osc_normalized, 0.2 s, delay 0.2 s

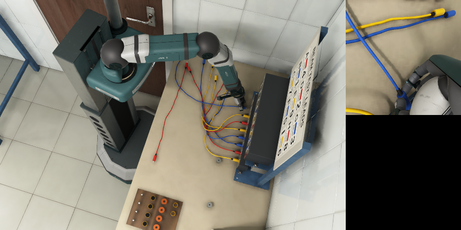R 571 265 849, 59 -35 -73, -17 83 -54, 2, tips 18 34 106, 19 58 108, 7 45 62. Base. Camera 575 -499 2420, -18 33 -93, 88 47 -1

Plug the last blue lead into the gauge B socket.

[0.010, -0.006, 0.009, -0.040, 0.086, -0.035, 1.00, 0.000, 0.000, 0.000, 0.000, 0.000, 0.000, 0.000, 0.000, 0.000, 0.000, 0.000, 0.000]
